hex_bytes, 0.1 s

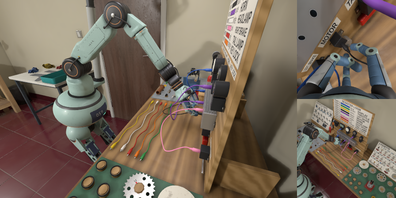R 234 389 565, 58 69 -44, -72 68 12, 29, tips 0 28 102, 17 9 147, -17 9 146. Base. Camera 1305, -2 48 88, 100 4 0

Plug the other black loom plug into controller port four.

8028217BA800800800CCF800800800800800800800800800800800800
